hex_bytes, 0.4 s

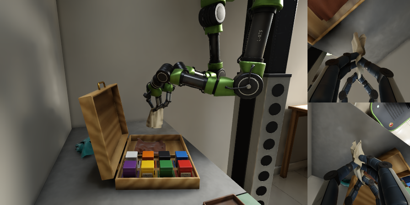R 47 233 952, -23 97 -11, 78 11 -61, 0, tips 0 -8 144, 12 8 146, -12 8 146. L 2 233 887, 1 95 31, -77 -19 61, 0, tips 0 7 144, 12 -8 146, -12 -7 146. Base. Camera 399, 0 22 98, 100 0 0

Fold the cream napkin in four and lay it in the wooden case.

7049DC7767D07D0662FFF80080080080080080080080080087B5A86D773B878672FFF80083C8248007D18188007D3814800800800
